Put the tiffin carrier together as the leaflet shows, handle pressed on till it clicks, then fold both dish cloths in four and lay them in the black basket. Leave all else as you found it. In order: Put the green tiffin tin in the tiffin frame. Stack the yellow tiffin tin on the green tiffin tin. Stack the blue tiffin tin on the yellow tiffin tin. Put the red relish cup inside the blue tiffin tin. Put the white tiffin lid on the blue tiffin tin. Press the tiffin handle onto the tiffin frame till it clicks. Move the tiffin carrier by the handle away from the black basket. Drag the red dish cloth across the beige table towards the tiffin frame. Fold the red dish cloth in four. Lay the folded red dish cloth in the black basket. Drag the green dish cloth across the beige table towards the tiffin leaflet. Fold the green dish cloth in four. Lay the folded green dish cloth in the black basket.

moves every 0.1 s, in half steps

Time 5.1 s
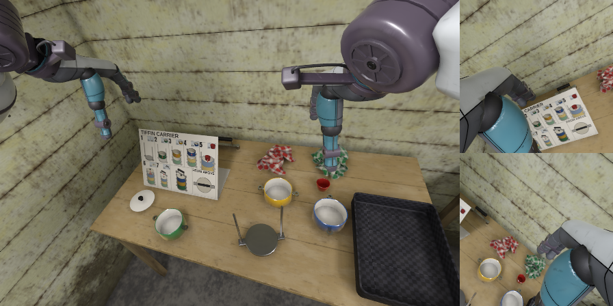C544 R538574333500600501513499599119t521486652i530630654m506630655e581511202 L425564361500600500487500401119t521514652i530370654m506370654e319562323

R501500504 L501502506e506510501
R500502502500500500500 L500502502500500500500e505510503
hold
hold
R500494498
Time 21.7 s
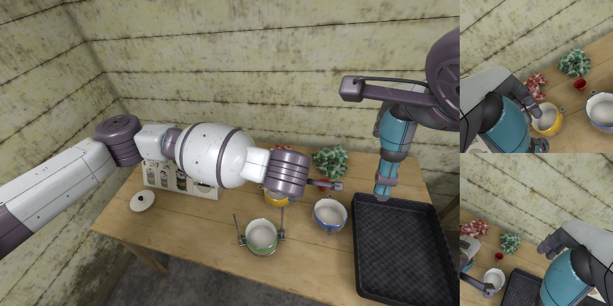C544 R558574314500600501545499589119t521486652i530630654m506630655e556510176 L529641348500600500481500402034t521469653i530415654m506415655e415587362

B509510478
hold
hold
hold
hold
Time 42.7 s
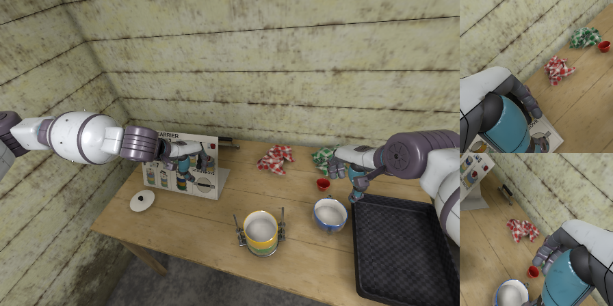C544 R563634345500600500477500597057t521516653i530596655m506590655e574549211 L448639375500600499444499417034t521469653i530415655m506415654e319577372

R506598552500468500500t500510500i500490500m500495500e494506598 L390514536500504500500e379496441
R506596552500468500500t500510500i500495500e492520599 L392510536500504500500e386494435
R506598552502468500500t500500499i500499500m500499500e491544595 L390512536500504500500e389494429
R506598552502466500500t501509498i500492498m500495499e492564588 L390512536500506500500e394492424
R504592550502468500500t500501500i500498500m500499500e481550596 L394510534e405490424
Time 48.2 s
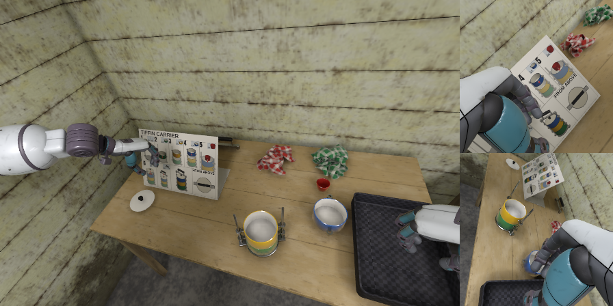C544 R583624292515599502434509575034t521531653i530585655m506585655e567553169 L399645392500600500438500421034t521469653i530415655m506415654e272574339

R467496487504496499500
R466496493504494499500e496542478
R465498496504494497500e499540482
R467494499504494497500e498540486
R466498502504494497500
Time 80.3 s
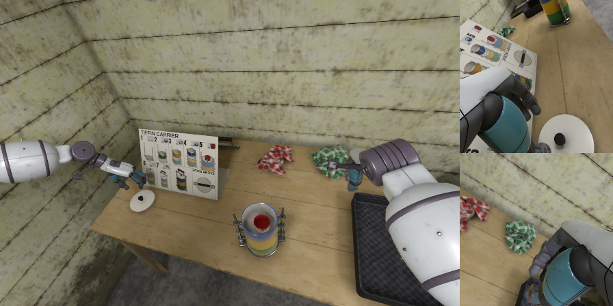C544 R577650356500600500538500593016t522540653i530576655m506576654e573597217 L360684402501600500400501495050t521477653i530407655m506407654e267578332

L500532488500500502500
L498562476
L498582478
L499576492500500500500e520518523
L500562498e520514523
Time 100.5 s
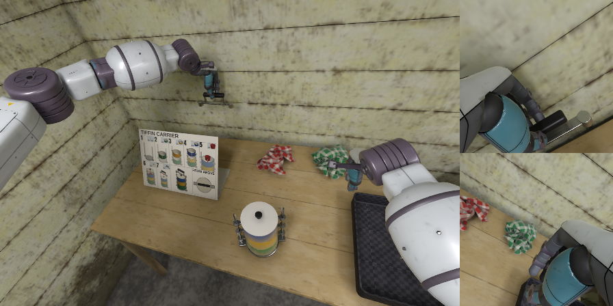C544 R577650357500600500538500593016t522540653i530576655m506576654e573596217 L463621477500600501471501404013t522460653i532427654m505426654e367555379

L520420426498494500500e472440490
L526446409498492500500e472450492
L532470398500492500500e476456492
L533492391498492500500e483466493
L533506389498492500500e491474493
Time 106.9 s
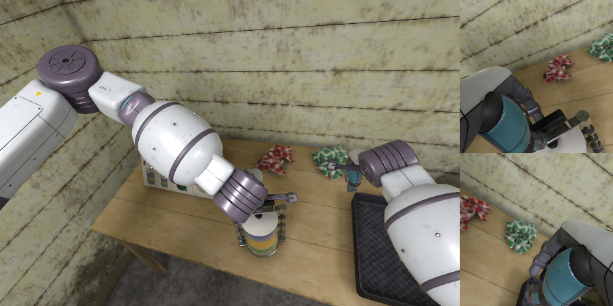C544 R576650356500600500538500593016t522540653i530576655m506576654e573597217 L501643341505600500503500400013t522460652i531427654m505427654e409545368

L500508500
L500494500
L500482500
L500480500
hold
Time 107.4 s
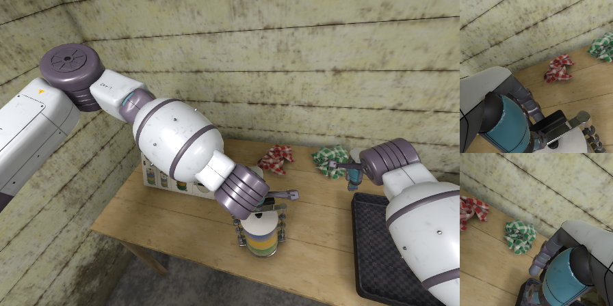C544 R577649357500600500538500593016t522540653i530576655m506576654e573597217 L501641341503600500503500400013t522460653i531426654m505426655e409544368

hold
hold
hold
L500496500
hold
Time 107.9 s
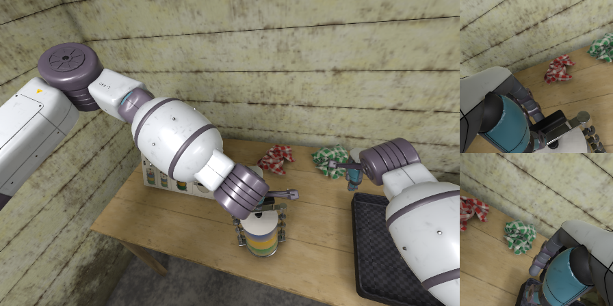C544 R577650357500600500538500593016t522540653i530576655m506576654e573596217 L501640341504600500503500400013t522460653i531426654m505426655e408543368

hold
hold
hold
hold
hold
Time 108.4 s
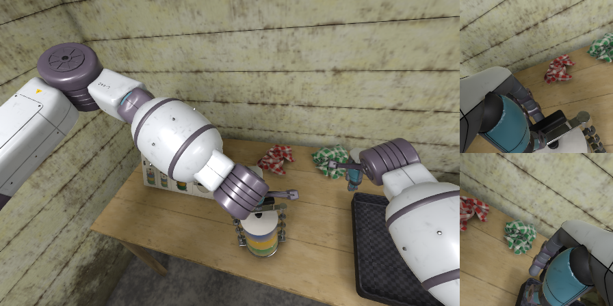C544 R577650357500600500538500593016t522540653i530576655m506576654e573596217 L501640341504600500503500400013t522460653i531426654m505426655e408543368

Li498525489m502514493
hold
hold
hold
hold
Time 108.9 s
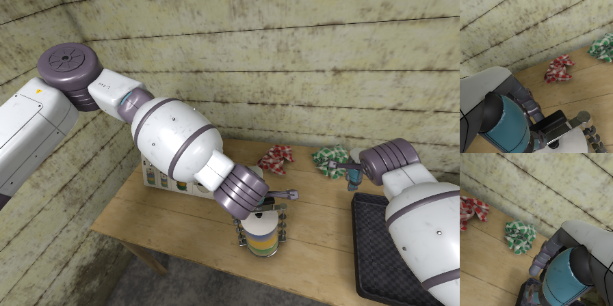C544 R577650357500600500538500593016t522540653i530576655m506576654e573596217 L501640341504600500503500400013t522460653i531426654m506426655e408543368

hold
hold
hold
hold
hold
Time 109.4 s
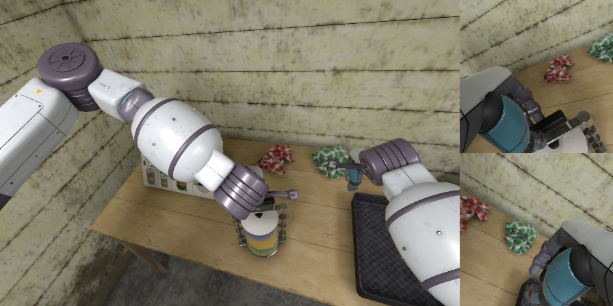C544 R577650357500600500538500593016t522540653i530576655m506576654e573596217 L501640341504600500503500400013t522460653i531426654m506426655e408543368

hold
hold
hold
hold
L490480502e490482500
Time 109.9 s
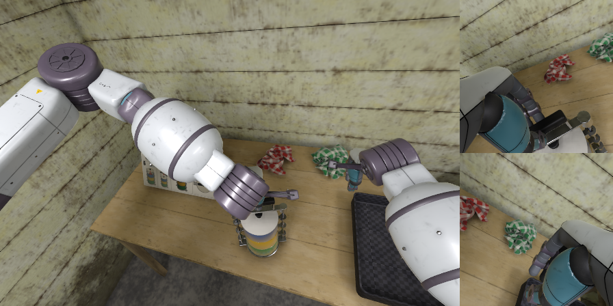C544 R577650357500600500538500593016t522540653i530576655m506576654e573596217 L501640341504600500503500400013t522460653i531426654m506426655e408543368

L479468506500502500500e474470502
L456466515500512500500
L435468523498524500500
L416480532498532500500e383482527
L410486535498536500500e372484523
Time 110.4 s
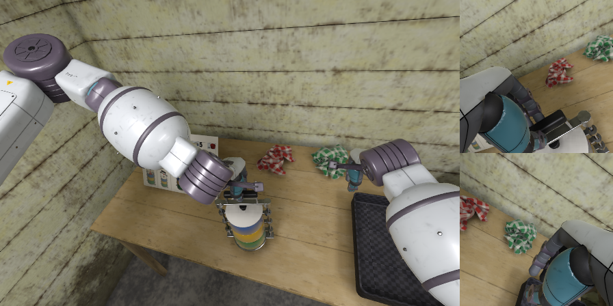C544 R577650357500600500538500593016t522540653i530576655m506576654e573597217 L486635347503600500485500401013t522460653i531426654m506426655e391537372

L410494535498538500500e363490518
L412494535498538500500e356494511
L412492533500536500500e353498504
L410492533500536500500e349502494
L408494533498534500500t506462483e346508487
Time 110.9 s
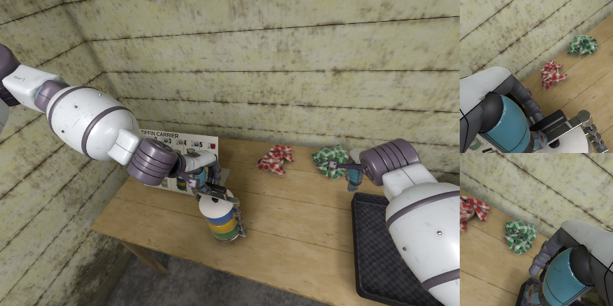C544 R577650357500600500538500593016t522540653i530576655m506576654e573596217 L463635356503600499453500412013t522460653i531426654m506426654e354537375

L408492533498530500500e348508476
L406494532498528500500e351510466
L406490530498524500500e355512457
L405494528498520500500e360520452
L405494528498518500500e365532445
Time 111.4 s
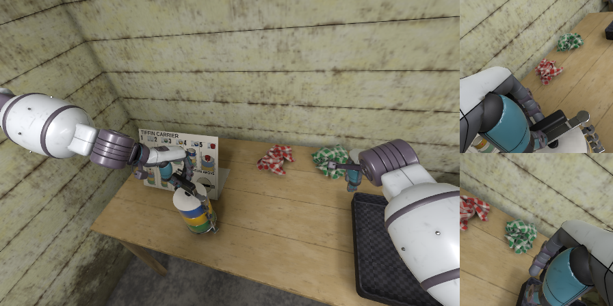C544 R577650357500600500538500593016t522540653i530576655m506576654e573597217 L439635364502600498434499425013t522460653i531426654m506426654e316541367

L405492528500516500500e362558437
L401492526498512500500e361578428
L399496525498508500500
L399492527500506500500
L400494522500506500500
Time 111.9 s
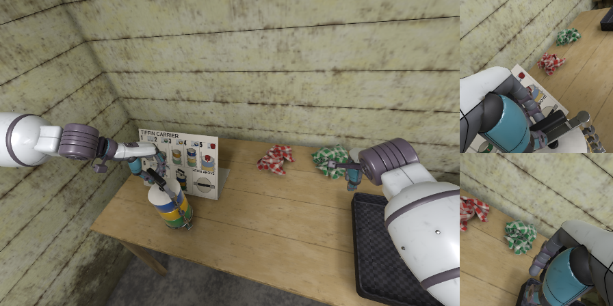C544 R576650357500600500538500593016t522540653i530576655m506576654e573596217 L413634372502600497428500431013t522460653i531426654m506426654e282557348

L402494522
L407496523498504502500
L416502520498504502500
L445516513
L477528506
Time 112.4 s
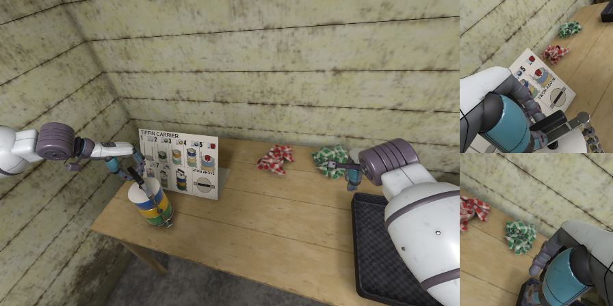C544 R576650357500600500538500593016t522540653i530576655m506576654e573596217 L393637377502600497426500433013t522460653i531426654m506427654e263569327

L498526500
L504518499
L504510499
L500504498
L498502498500500500500
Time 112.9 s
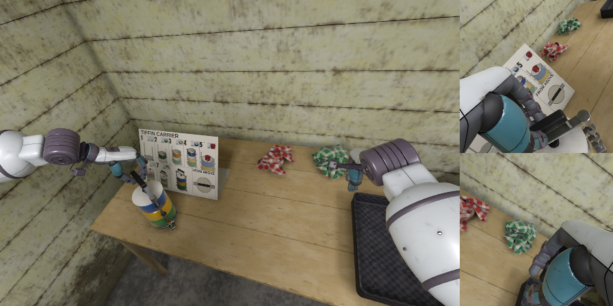C544 R577650356500600500538500593016t522540653i530576655m506576654e573596217 L393642377502600497426499433013t522460653i531426654m506427654e263570328

hold
hold
hold
L498502500t503480494i499513496m500507497
L498498500t500499500i500500501m500501500
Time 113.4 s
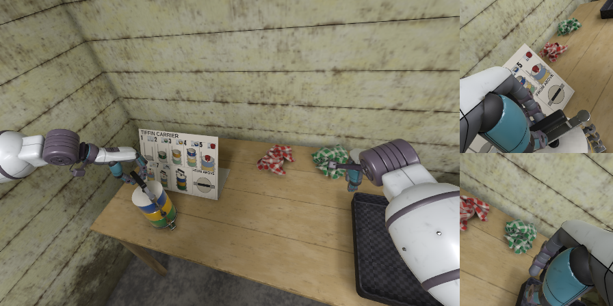C544 R577650356500600500538500593016t522540653i530576655m506576654e573596217 L393642377502600497426500433014t523461653i531426654m506426654e263570328

Lt500501500i500499500m500499500
L500496502
L500488502t499499499i500499499m500499499
L500474500t499499499m500498500
L500454500t499503499i500495500m500495500
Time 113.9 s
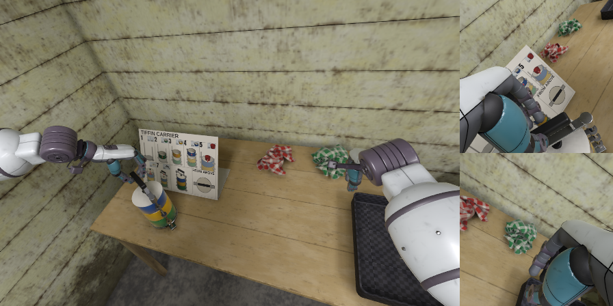C544 R577650357500600500538500593016t522540653i530576655m506576654e573596217 L393638377502600497426499433018t522463653i531424654m506424654e263570327

L506438501t499507499i499491500m500491500
L526434508t499510500i499489500m500489500
L552440518500498502500t500508501i499491500m500490500
L576460530502494502500t500504501i499494500
L591480534502492502500
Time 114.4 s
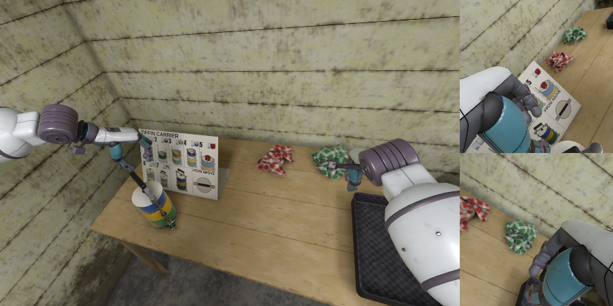C544 R576650356500600500538500593016t522540653i530576655m506576654e572596217 L404625381501600498427499431042t521474653i530411654m506411654e270563337

L595492535502492502500e589444589
L595490535502494502500e592444582
L595488533504494501500e595454576
L592492532504494501500e594462568
L579494528502494500500e579472552
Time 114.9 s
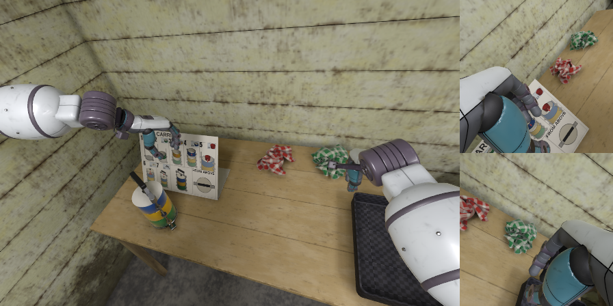C544 R577650356500600500538500593016t522540653i530576655m506576654e573597217 L429622390499600499432499427042t521473653i530411654m506411654e295550358

L561492525502496500500e565478536
L533496513
hold
hold
hold
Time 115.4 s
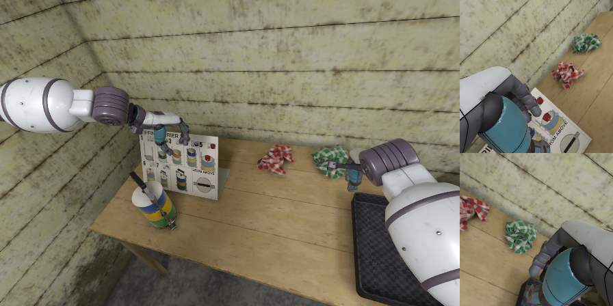C544 R577650356500600500538500593016t522540653i530576655m506576654e573596217 L435622392500600500433500426042t521473653i530411654m506411654e304548362

hold
hold
B500499501
B500496502
L500498500 B501492504
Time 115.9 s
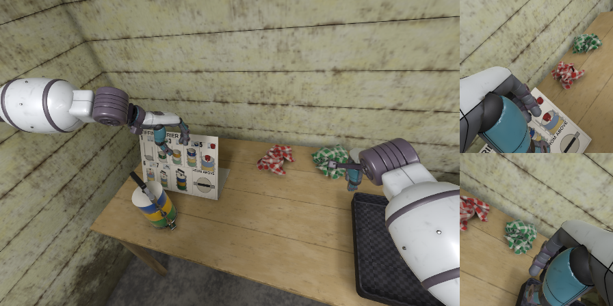C544 R577650357500600500537500593016t522540653i530576655m506576654e573596217 L435622392500600500433500426042t521473653i530411654m506411654e304548362

B501488506
B502484508
B502480510
B503476512
B503472514
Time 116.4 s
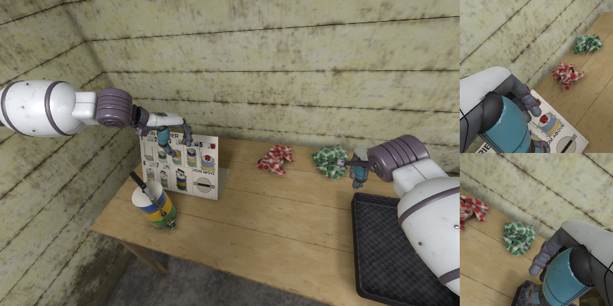C544 R582650359500600500534500594016t522540653i530576655m506576654e582596219 L439622389500600500435500424042t521473653i530411654m506411654e308548355

B503469516
B504467517
B504465518
B504463519
B504462520
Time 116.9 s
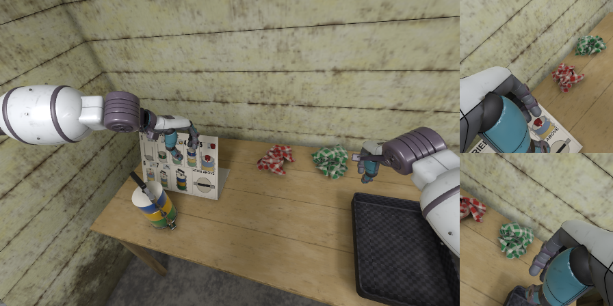C544 R590650364500600500528500596016t522540653i530576655m506576654e599596224 L446622384500600500441500420042t521473653i530411654m506411654e317548343

B505461520
B505460520
B505460521
B505461521
B504462520
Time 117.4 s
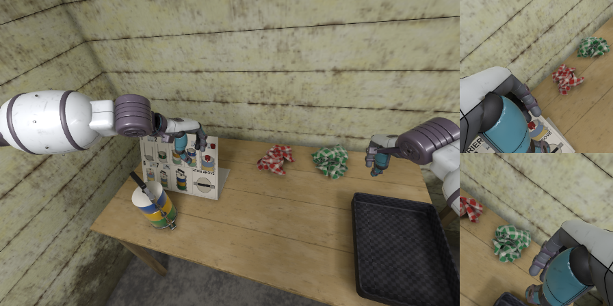C544 R599650370500600500521500598016t522540653i530576655m506576654e618596231 L454622380500600500447500415042t521473653i530411654m506411654e328548328

B504463519
B504465518
B504467517
B503469515
B503472514
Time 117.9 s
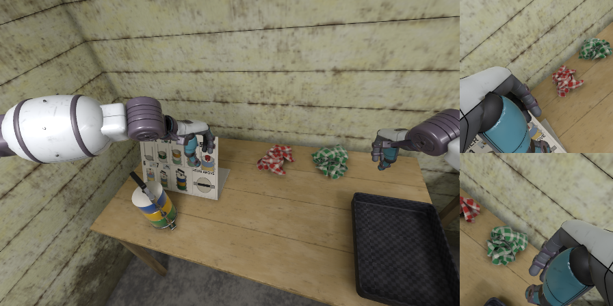C544 R607650375500600500515500599016t522540653i530576655m506576654e634596238 L461622376500600500452500412042t521473653i530411654m506411654e339548317

B503476512
B502480511
B502484509
B501487507
B501491504
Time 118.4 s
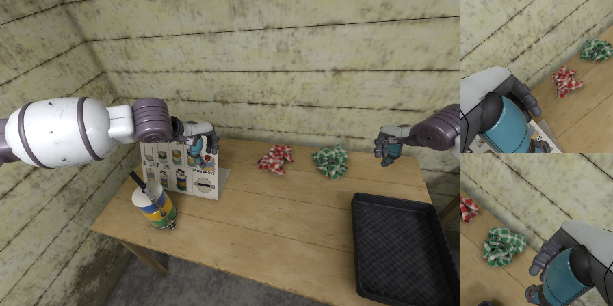C544 R610650379500600500511500599016t522540653i530576655m506576654e643596243 L464622374500600500455500411042t521473653i530411654m506411654e345548311

hold
hold
hold
R476510512500498500500m500501500
R453524524t500496500i500504500m500504500
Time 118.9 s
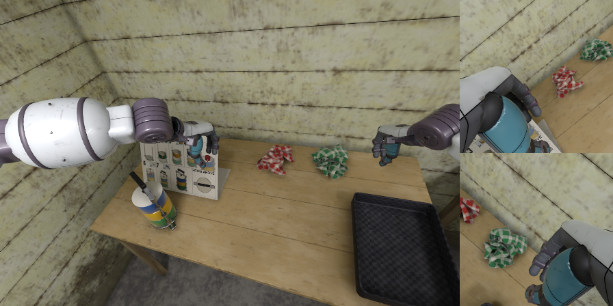C544 R607651380499600500510500599016t522540653i530576655m506576654e644597244 L464621374500600500455500411042t521473653i530411654m506411654e346548310

R433540535500496500500t500493500i500507500m500508500
R422544541500494500500t500490500i500510500m500510500
R414546544t500489500i500511500m500511500
R412544545500496498500e459528561
R414546542502494500500t500495500e457526560
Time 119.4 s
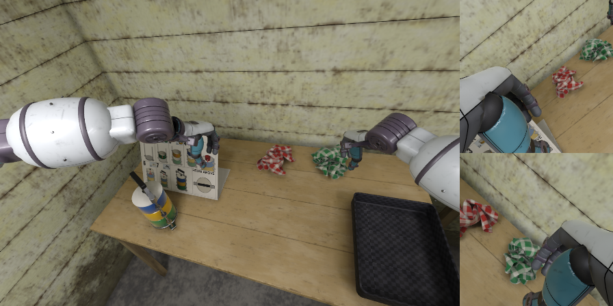C544 R587663391500600499506501600042t521527653i530590655m506590654e635605259 L465622374500600500455500411042t521473653i530411654m506411654e346548310

R416544544502494500500e455528558
R416548542502494500500
R414546542500494500500
R416544544500494500500
R414544544502494500500
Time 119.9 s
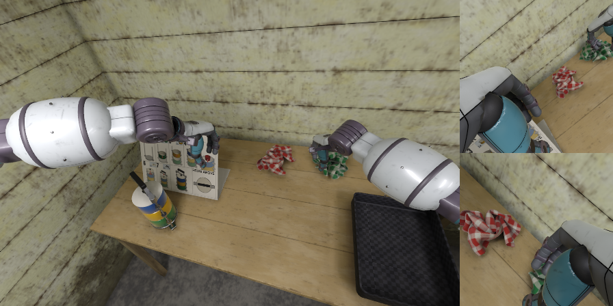C544 R565674403500600499501501600044t521526653i530590655m506591654e622613274 L465622374500600500455500411042t521473653i530411654m506411654e346548310

R414548542e438526555
R414548542502496500500
R416544544502494500500
R418546542500494500500
R429540536500496500500
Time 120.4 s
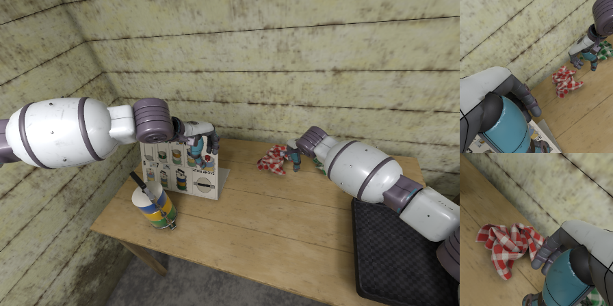C544 R543687415500600499496501600044t521526653i530590655m506591654e604620288 L465622374500600500455500411042t521473653i530411654m506411654e346548310

R444530527502496500500e452510530
R470516515
hold
hold
hold
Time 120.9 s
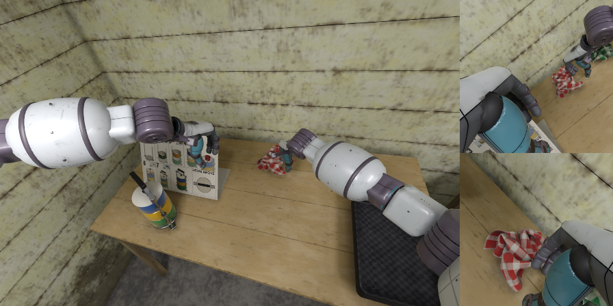C544 R537689417500600500495500600044t521526653i530590655m506591654e598622292 L465622374500600500455500411042t521473653i530411654m506411654e346547310

R500500500
hold
Rt500498500i499502500m500499500
Rt500490501i498512502m500490496
Rt500477502i495526502m501473475
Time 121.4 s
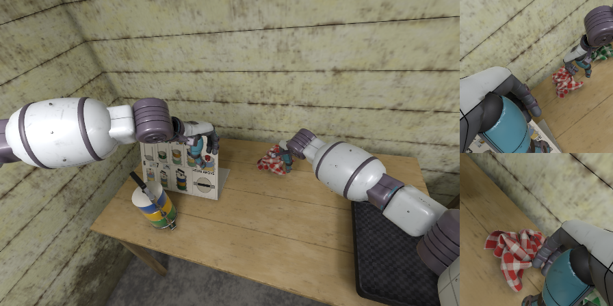C544 R537689417500600500495500600050t521520654i529598656m506585652e598622292 L465622374500600500455500411042t521473653i530411654m506411654e346547310

Rt500471500i493529499m502465450
Rt500470497i493526496m502475450
Ri496515496
Rm501499485
hold
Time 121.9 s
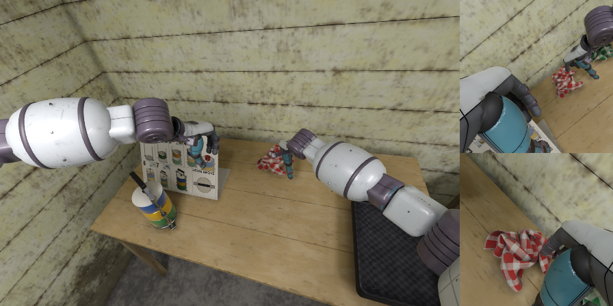C544 R537689417500600500495500600084t521487652i521630653m509554596e598622292 L465622374500600500455500411042t521473653i530411654m506411654e346547310

Rm500501496
R492502503t500507501i500497501
R479504509500502500500t500511501i500494502
R462506516500504500500t500512501i500491502
R451506522500504500500t500510500i500489501
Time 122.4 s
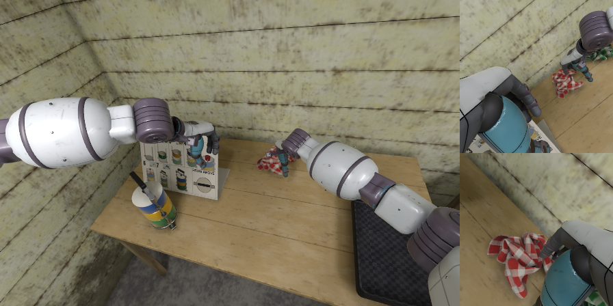C544 R532690420500600500497500600069t521498653i522621655m508554593e594622294 L465622374500600500455500411042t521473653i530411654m506411654e346547310

R447508525500504498500t500510500i500489500
R447508525500504498500t500511500i500490499
R445508525500504500500t500511500i500490500
R447508525502506500500t500512500i500490500e448500527
R447508525502506500500t500511500i500490500e448496527
